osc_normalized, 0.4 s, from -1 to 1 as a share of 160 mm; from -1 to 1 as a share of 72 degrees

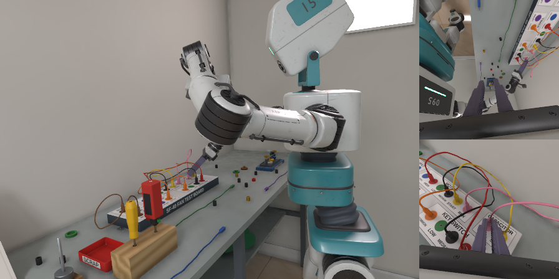R 620 -320 921, 68 22 -70, 31 -95 0, 11. L 348 64 1235, -6 -70 -71, 100 -8 0, 24. Base. Camera 115 989 1324, 28 -94 -17, -96 -28 -6

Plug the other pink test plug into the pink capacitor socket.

[0.000, 0.001, -0.083, -0.007, 0.013, 0.001, 1.00, 0.000, 0.000, 0.000, 0.000, 0.000, 0.000, 0.63, 0.000, 0.000, 0.000]
